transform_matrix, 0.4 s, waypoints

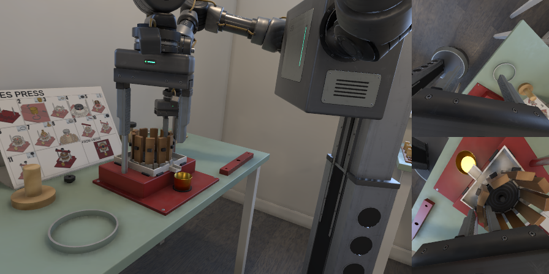R 470 -105 913, 0 0 -100, 90 43 0, 25. L 430 371 1056, 0 0 -100, 99 -11 0, 83. Base. Camera 339 797 1174, 1 -96 -27, -100 -4 9
right matrix: -0.426 0.905 0.002 0.470 0.905 0.426 -0.002 -0.105 -0.003 0.001 -1.000 0.913; gripper: 0.025
left matrix: 0.112 0.994 -0.001 0.430 0.994 -0.112 0.001 0.371 0.001 -0.001 -1.000 1.056; gripper: 0.083
base: 0.000 0.000 0.000

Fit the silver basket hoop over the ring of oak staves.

right matrix: -0.426 0.905 0.000 0.470 0.905 0.426 -0.002 -0.105 -0.001 -0.001 -1.000 0.913
left matrix: 0.112 0.994 -0.001 0.429 0.994 -0.112 0.001 0.371 0.001 -0.001 -1.000 1.057; gripper: 0.016
